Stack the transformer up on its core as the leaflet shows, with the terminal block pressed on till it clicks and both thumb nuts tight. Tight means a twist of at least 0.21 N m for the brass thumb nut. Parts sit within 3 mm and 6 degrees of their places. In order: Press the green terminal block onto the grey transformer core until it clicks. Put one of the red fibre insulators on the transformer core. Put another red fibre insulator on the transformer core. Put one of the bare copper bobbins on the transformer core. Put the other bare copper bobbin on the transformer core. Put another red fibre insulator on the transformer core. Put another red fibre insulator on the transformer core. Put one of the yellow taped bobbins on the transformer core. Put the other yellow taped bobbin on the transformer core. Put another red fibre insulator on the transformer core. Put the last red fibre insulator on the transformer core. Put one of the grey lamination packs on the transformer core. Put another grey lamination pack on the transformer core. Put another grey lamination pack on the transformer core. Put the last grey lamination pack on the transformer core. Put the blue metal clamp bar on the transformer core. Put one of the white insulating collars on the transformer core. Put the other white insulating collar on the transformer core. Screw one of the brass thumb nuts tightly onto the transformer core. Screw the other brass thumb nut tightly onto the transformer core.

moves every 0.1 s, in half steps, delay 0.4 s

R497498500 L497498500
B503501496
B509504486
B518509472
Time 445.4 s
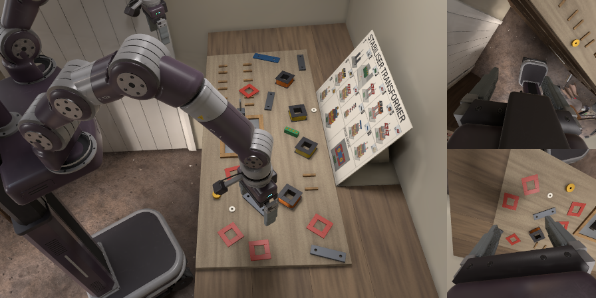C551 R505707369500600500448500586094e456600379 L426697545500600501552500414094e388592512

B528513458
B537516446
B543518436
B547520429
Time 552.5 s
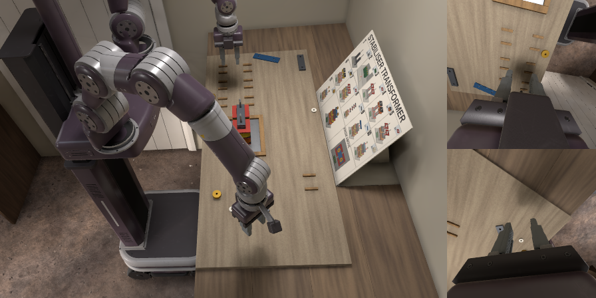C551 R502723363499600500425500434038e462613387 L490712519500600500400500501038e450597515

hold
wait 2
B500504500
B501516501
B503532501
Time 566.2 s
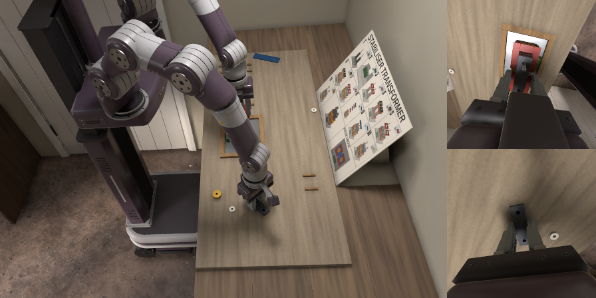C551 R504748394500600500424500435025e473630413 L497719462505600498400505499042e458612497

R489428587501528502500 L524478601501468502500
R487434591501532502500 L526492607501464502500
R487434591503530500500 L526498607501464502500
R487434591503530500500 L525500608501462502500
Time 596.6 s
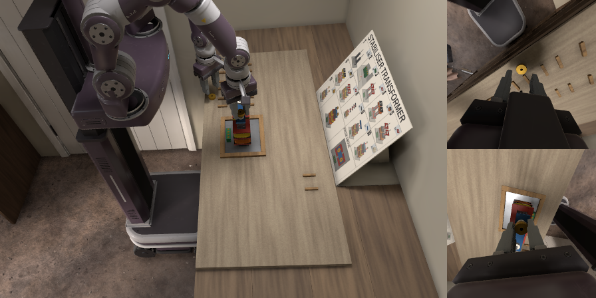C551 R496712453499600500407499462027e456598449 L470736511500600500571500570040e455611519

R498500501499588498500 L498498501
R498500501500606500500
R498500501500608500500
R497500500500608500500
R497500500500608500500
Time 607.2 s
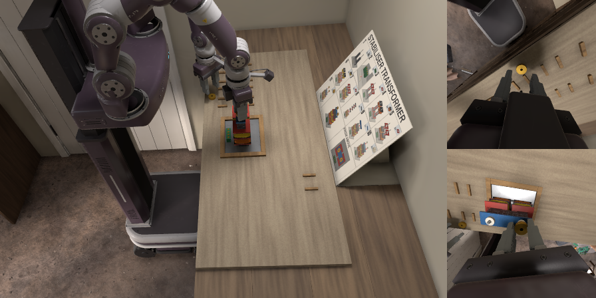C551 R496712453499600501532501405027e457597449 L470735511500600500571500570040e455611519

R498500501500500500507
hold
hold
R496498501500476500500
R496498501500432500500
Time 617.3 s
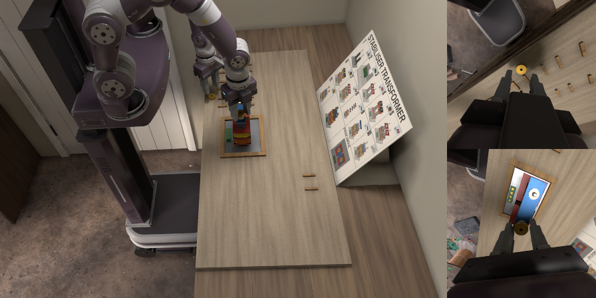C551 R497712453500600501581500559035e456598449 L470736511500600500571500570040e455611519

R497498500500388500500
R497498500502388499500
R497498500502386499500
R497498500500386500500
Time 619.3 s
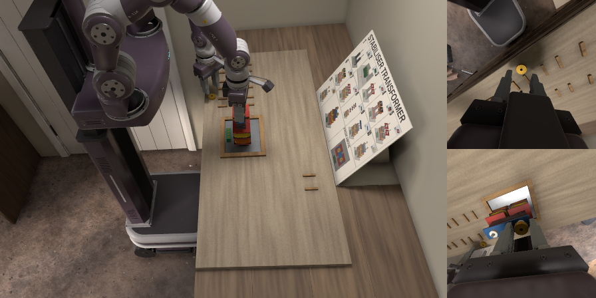C551 R496713453499600500486500401035e457598449 L470736511500600500571500570040e455611519

R497498500500500500500
hold
R497498500500508500500
R497498500500546500500
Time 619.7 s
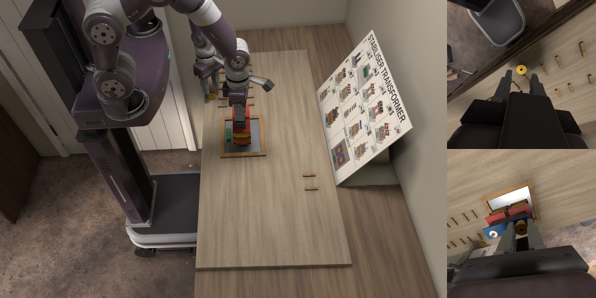C551 R496713453499600500485500401026e456598449 L470736511500600500571500570040e455611519

R497498502500588500500
R497498502500608500500
R497498502500612500500
R497498502498614501500
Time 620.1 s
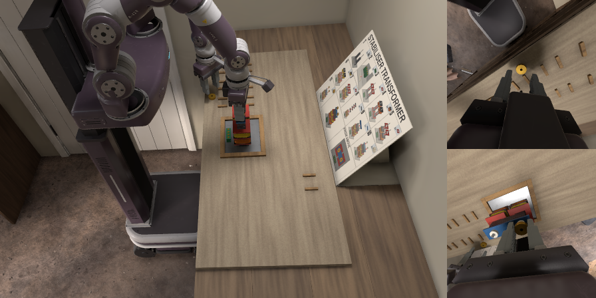C551 R496713453499600500480500402026e456598449 L470736511500600500571500570040e455611519

R497498502498614501500
R497498502498614501500
R497498502498612501500
R498498504500612503500
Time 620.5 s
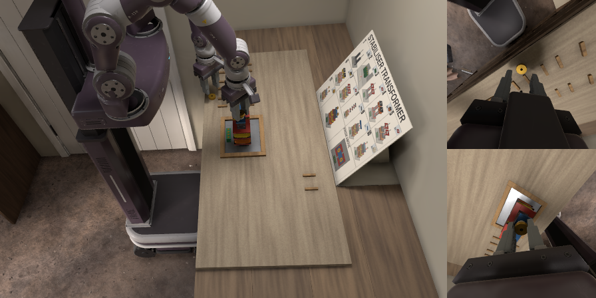C551 R496713453500600501416500445026e456598449 L470736511500600500571500570040e455611519

R498498504501614502500
R498498504500614500500
R498498504500614500500
R498498504500614500500
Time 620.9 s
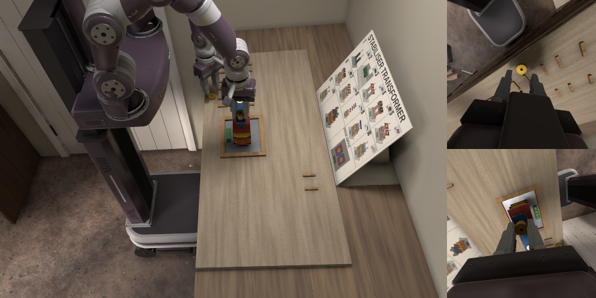C551 R496713453500600500403500525026e456598450 L470735511500600500571500570040e455611519

R500498503500614500500
R500498503500612500500
R500498503500612500500
R500498503500614500500
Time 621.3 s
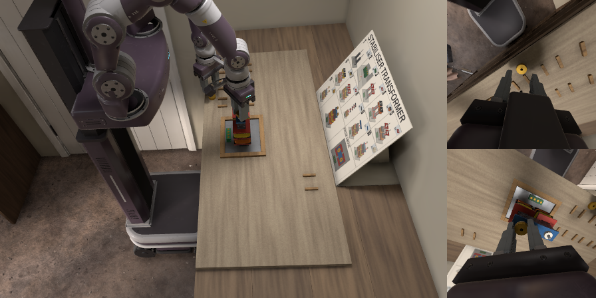C551 R496713453500600500454500589026e457598450 L470736511500600500571500570040e455611519

R500500503500614500500
R500500503500614500500
R500500503500612503500
R501500502500612503500
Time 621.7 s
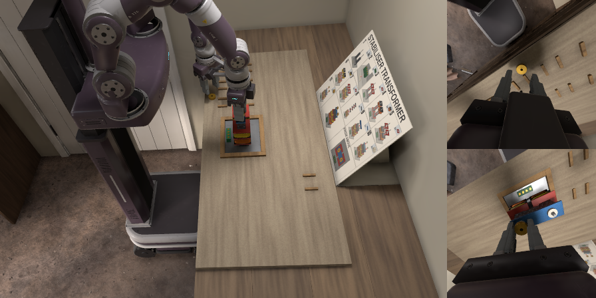C551 R496713453500600500534500594026e457598450 L470735511500600500571500570040e455611519

R500500500500614500500
R500498500499614498500
R500500500497612500500
R498500501498612501500
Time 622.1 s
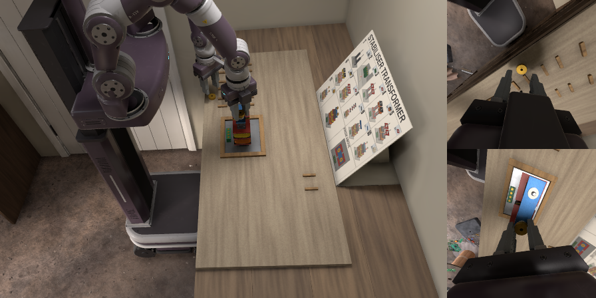C551 R496713453499600500592501538026e457598450 L470735511500600500571500570040e455611519

R498500501500614500500
R498500501500614500500
R498500501500606500500
R498500501500566500500
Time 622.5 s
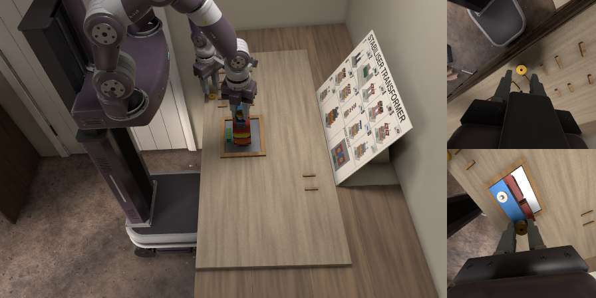C551 R496713453499600500591501458026e457598449 L470735511500600500571500570040e455611519

R498500501500526500500
hold
hold
R497498500500498500510
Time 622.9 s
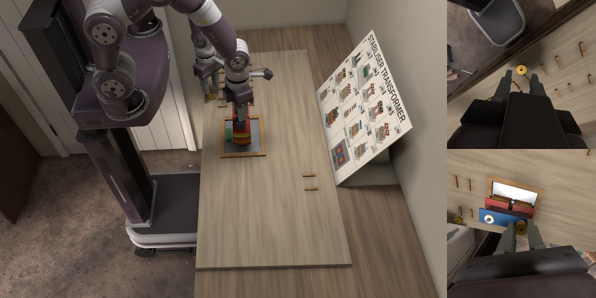C551 R496713453500600501535501406026e457598449 L470735511500600500571500570040e455611519

R497498500500498500508
Re491510501
R498498501
R498498501500492500500
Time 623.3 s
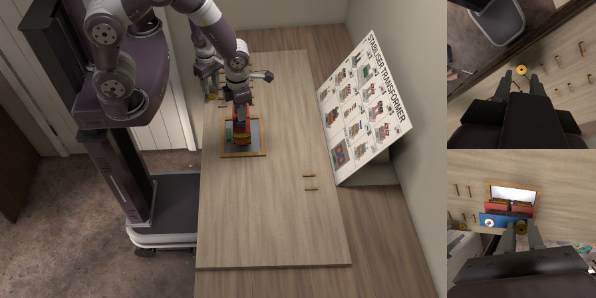C551 R496713453500600501530501405026e457598449 L470736511500600500571500570040e455611519

R498498501500456500500
R498500501500416500500
R498500501500396500500
R498498501500394500500
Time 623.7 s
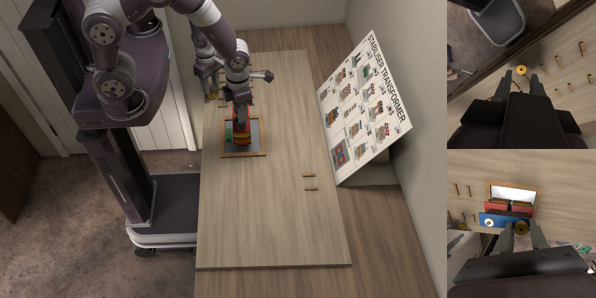C551 R496713453499600501531501405034e456598449 L470735511500600500571500570040e455611519

R497498500502392499500
R497498500502392499500
R498498501502392499500
R498498501500392500500
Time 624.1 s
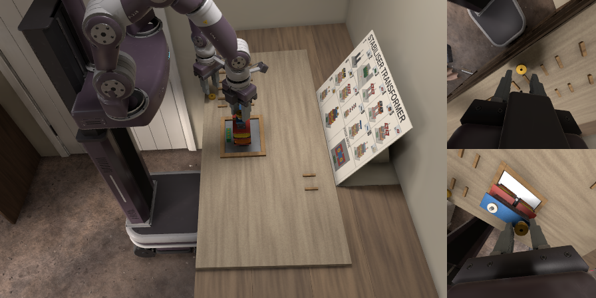C551 R497713453499600500579501439034e457598449 L470736511500600500571500570040e455611519

R498498501500392500500
R497498502502394499500
R497498502502394499500
R497498500500392500500
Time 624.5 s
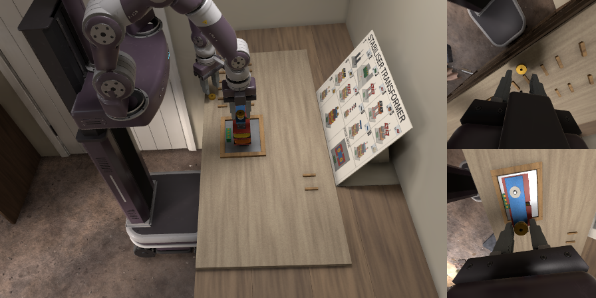C551 R497713453499600501599501514034e457598449 L470735511500600500571500570040e455611519

R497498500500392500500
R497498500500392500500
R497498500500392500500
R498498501502394499500
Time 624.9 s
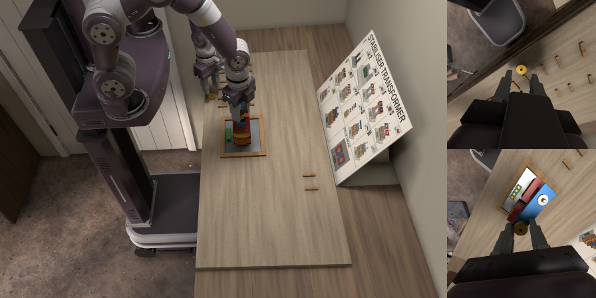C551 R497713453500600501560500580034e456598449 L470736511500600500571500570040e455611519

R498498501502394499500
R496498501500392500500
R496498501500392500500
R498498501502392499500
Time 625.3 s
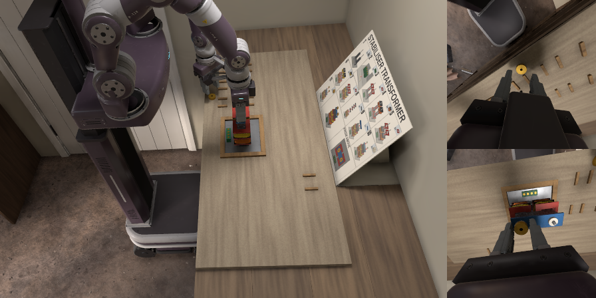C551 R497713453499600500485500599034e457598450 L470736511500600500571500570040e455611519

R500498500502392499500
R497498500499392498500
R497498500499394498500
R498498501502400499500
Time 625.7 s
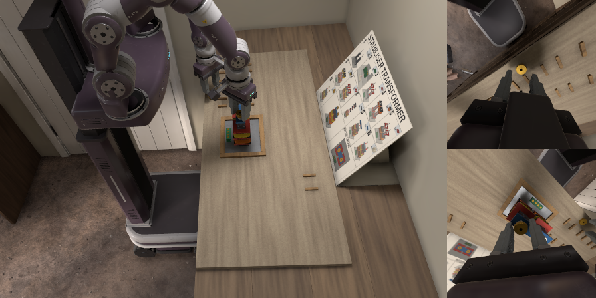C551 R496713453499600501419499559034e456598450 L470736511500600500571500570040e455611519

R498498501502436499500
hold
hold
hold
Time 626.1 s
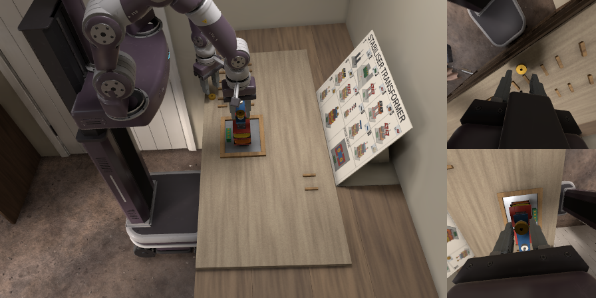C551 R497713453499600500401499484034e456598450 L470736511500600500571500570040e455611519

R497498500500500500466
hold
hold
hold
R498498501500524500500 L497508500
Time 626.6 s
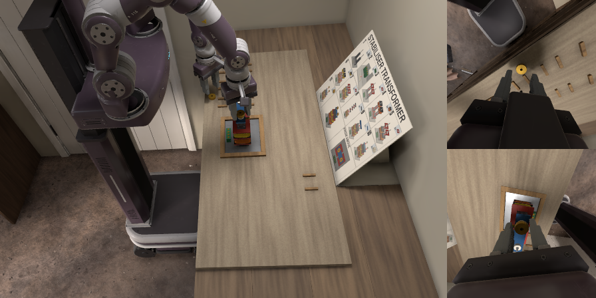C551 R497713453500600501406500466034e456598449 L470736511500600500571500570040e455611519

R498498501498564501500 L497526500
R498498501498594501500 L498538501
R498498501498602501500e501498502 L498542501e514540492
R498498501498604501500 L498538501
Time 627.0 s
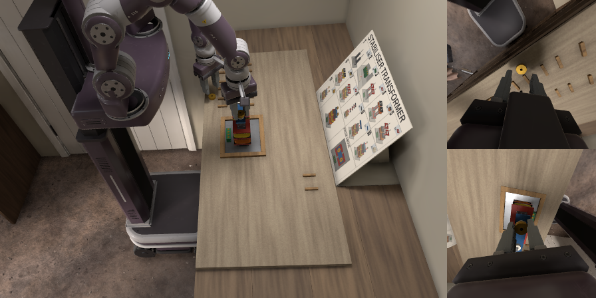C551 R496713453499600501406500466027e456598449 L470736511500600500571500570040e455611519

R498498501498604501500 L496526501
R498498501500604500500 L497514500
R498498501500604500500 L498506501
R497498500500606500500
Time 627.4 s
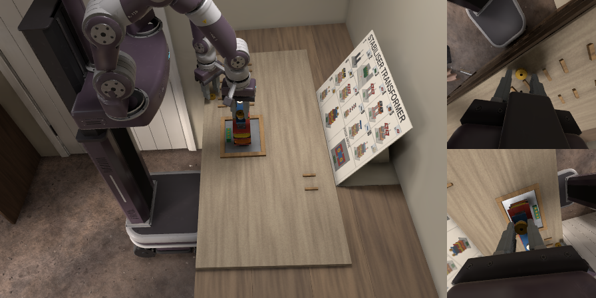C551 R497713453500600500403499524026e456598450 L470743511500600500571500570040e458617517

R497498500500606500500
R497498500500604500500
R497498500500604500500 L497498500
R497498500498606501500
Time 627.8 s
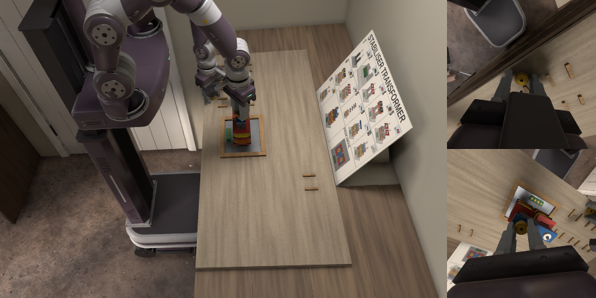C551 R497713453499600500446500584026e457598450 L470747511500600500571500570040e459621516

R497498502498606501500
R497498502500604500500
R497498502500604500500
R497498502500604500500
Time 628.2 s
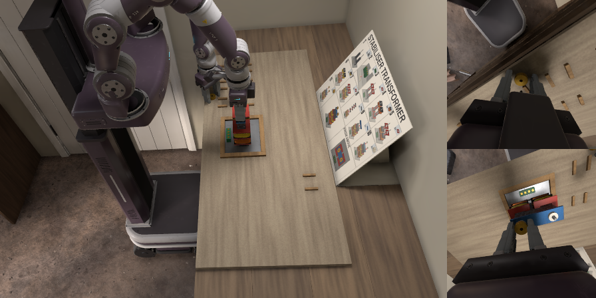C551 R497713453500600500520500598026e457598449 L470747511500600500571500570040e459621516

R498498501500606500500
R498498501500606500500
R498498501498606501500
R498498501498608501500
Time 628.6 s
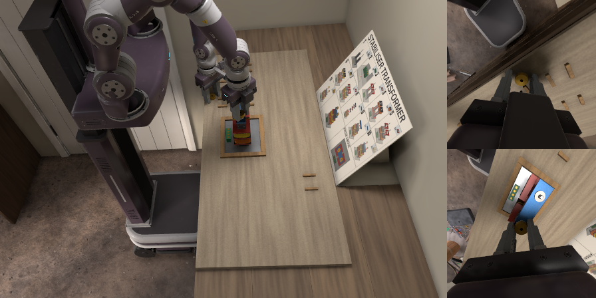C551 R497713453499600500583500556027e457598449 L470747511500600500571500570040e459621516

R497498500500606500500
R497498500500590500500
R497498500498562501500
R498498501498534501500
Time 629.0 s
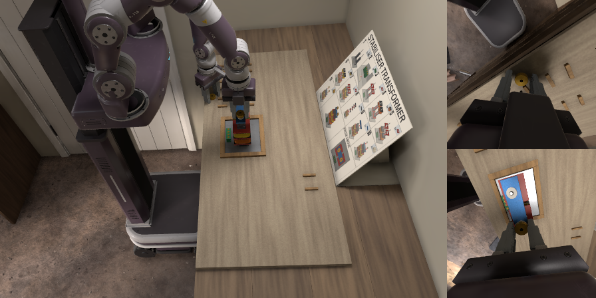C551 R496713453499600501599501483028e457598449 L470747511500600500571500570040e459621516

hold
hold
hold
R498498501500522500500
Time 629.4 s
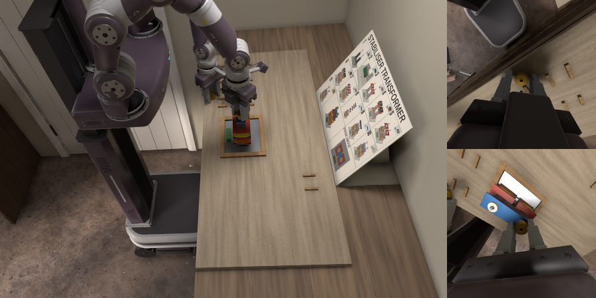C551 R496713453499600501570501428027e457598449 L470747511500600500571500570040e459621516

R498498501499542498500
R498498501500540500500
R496498501500526500500
R496498501500514500500
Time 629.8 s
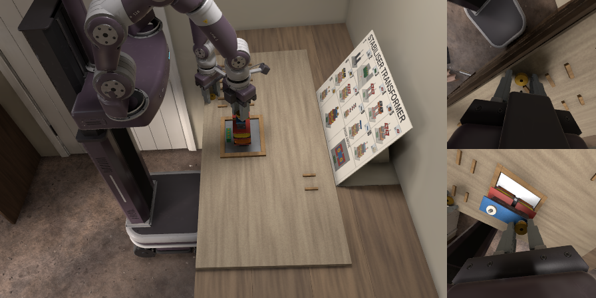C551 R496713453499600500566501425026e457598450 L470747511500600500571500570040e459621516

hold
hold
R496498501500500500513 L498498501499500498460
hold
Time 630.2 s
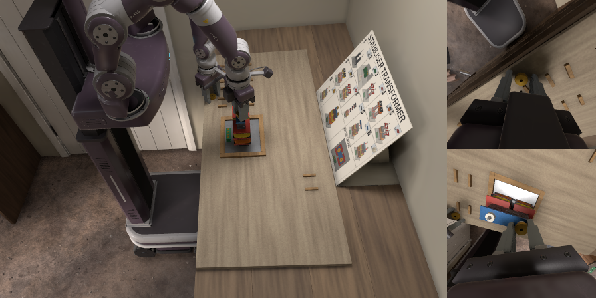C551 R497713453499600500546501411027e457598450 L470747511500600500571500570040e459621516

L498498501500500500500
hold
R500496500 L498496501
R499480498e500502500 L498482501e506482495
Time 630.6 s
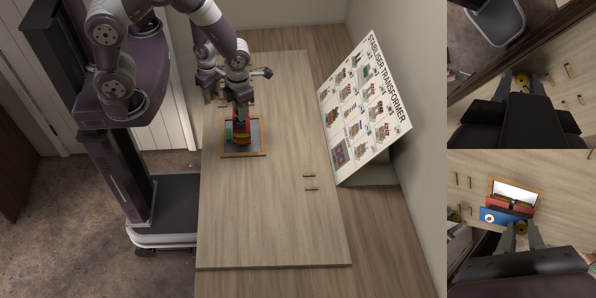C551 R497713453499600500544501410027e457598450 L470747511501600499571500570029e459621517

R497462490 L499460498
R490458460 L506436488500506500500
R484468427 L513420478500514500500
R485488405 L524424462500524500500
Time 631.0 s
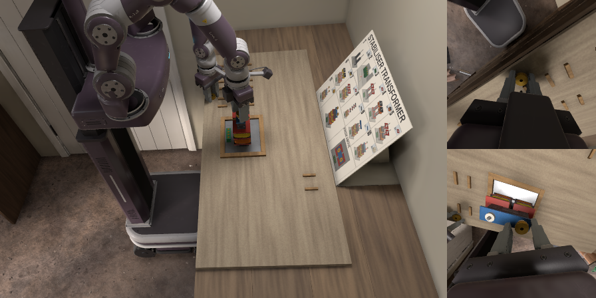C551 R496712453499600500544501410040e457598450 L470747511501600499571500570027e459621517

R484510393 L533438451501534502500
R484522390 L540450443501538502500
R484522393 L544452441500538500500
R484520403 L544454441500538500500
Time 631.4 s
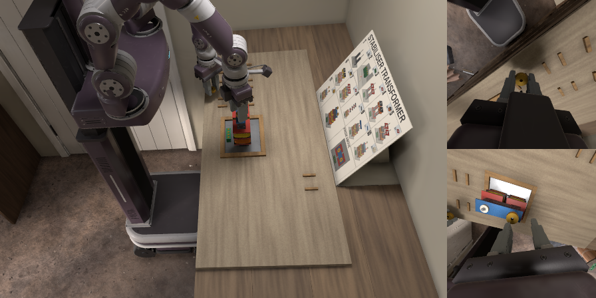C551 R495705445500600501544501410040e451593445 L472735509501600499574500567027e455610518

R485516415 L542454442500538500500
R486512431 L540454443498538501500
R488510447 L540454443497538500500
R493506463 L540456446499536498500
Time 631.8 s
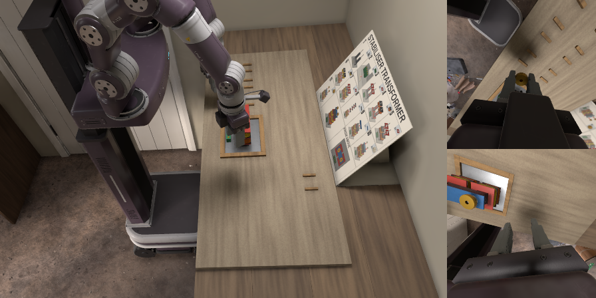C551 R492709423499600502544502410040e452595434 L480723498501600500589499545027e452604515

R493504478 L537458448500534500500
R496500491 L530464456498526501500
L524472465497516500500
R498498501 L516480478499508498500
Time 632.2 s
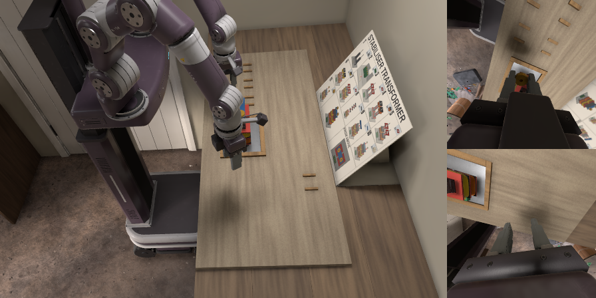C551 R489712407499600501544501410040e453598426 L489713485500600500598500518027e452603512

L511486487
L504494495
hold
hold
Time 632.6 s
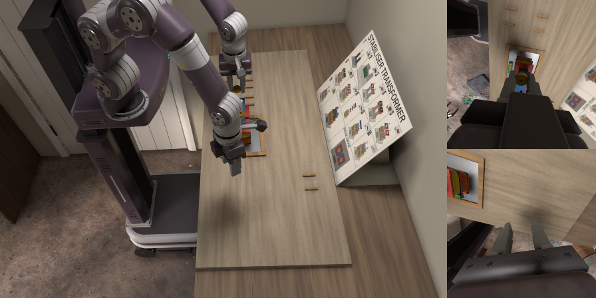C551 R489712404499600501544501410040e453598424 L496706475500600500600500499027e454603508

hold
hold
hold
R498498504 L498498504
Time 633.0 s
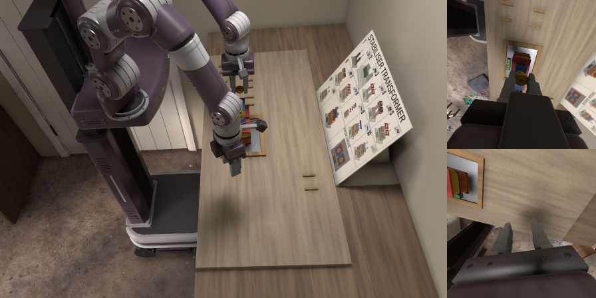C551 R489712404499600500544501410040e453598424 L497704473501600500600499498027e455604507

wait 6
R500496503 L496502495
L496508491500502500500
L496512488
L496514488499500498500
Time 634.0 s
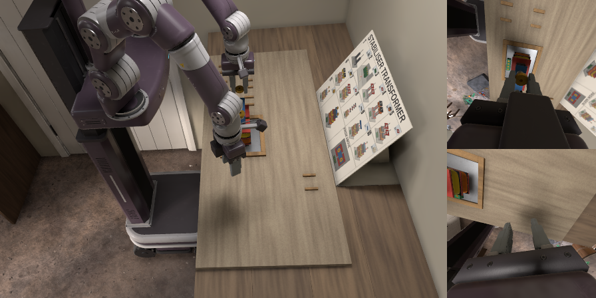C551 R489712404499600500544501410040e453598424 L497704473501600500600499498027e455604508

L496512491
R497498502 L496510495
L497508500
L497510502
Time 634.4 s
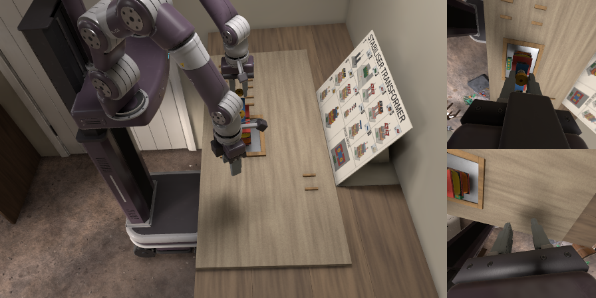C551 R489712404499600500544501410040e453598424 L497707471500600500600500497027e455605506

L498510504
L498510504
hold
hold
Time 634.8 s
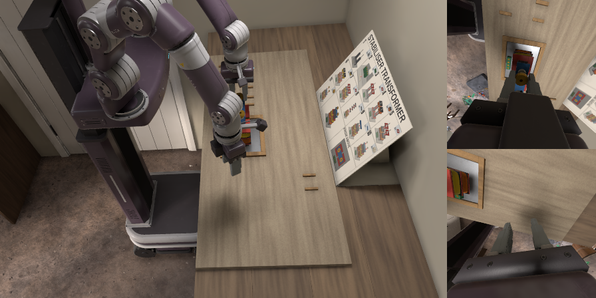C551 R489712404499600500544501410040e453598424 L497709470501600500600499498027e456607504

hold
L498500504
L498490504
L498480504
L497474502
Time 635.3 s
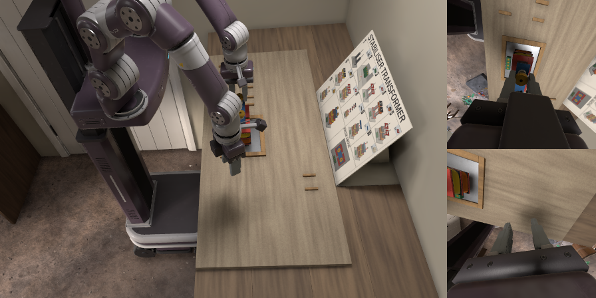C551 R489712404499600500544501410040e453598424 L497710470502600499600498497026e456607504

L496478501
L498486501
L500492500
hold
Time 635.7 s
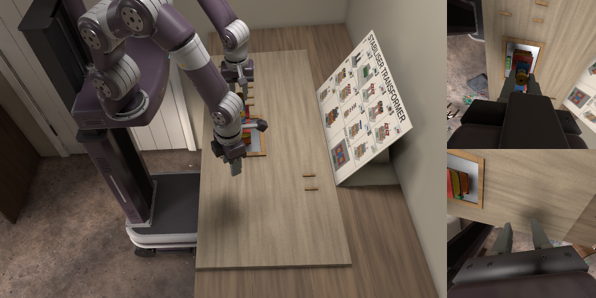C551 R489712404499600500544501410040e453598424 L497708470501600499600499498026e455606505

hold
hold
hold
hold
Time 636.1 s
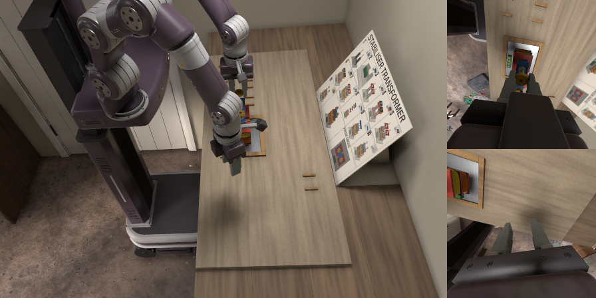C551 R489712404499600500544501410040e453598424 L497705470501600500600499498026e455605505

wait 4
L498506504
L498514504
L498518504
L500514503
L498512504
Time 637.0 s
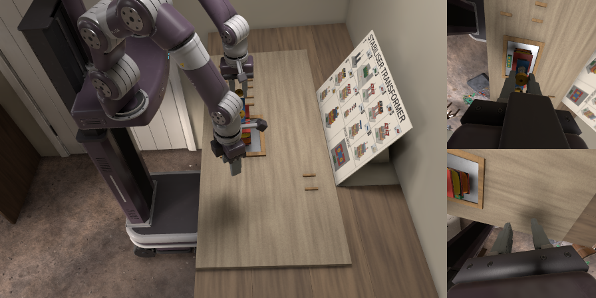C551 R489712404499600500544501410040e453598424 L497705470501600500600499498026e455605505

L497510502
L497510502
L498510501
L497510502
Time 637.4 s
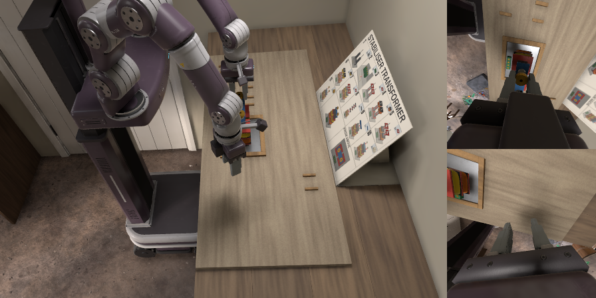C551 R489712404499600500544501410040e453598424 L497708470501600500600499497026e456606505

hold
hold
L495502504500544500500
L495502504500588500500
